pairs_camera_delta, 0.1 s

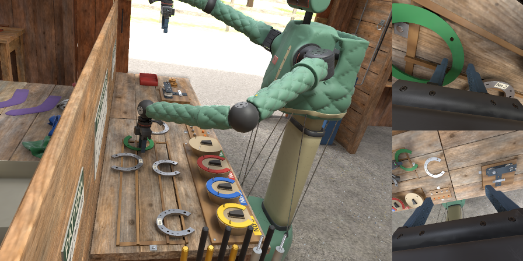R -177 -569 1739, -15 88 44, -19 -47 86, 110. L -270 86 1547, -18 90 40, 36 44 -82, 40. Base. Camera 1664, 15 -88 -44

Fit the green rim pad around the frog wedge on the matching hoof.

R: position x=+0 y=+0 z=+0 | L: position x=+0 y=+0 z=+0 grip=-22 | base forward=+0 left=+0 turn_left=+0.0
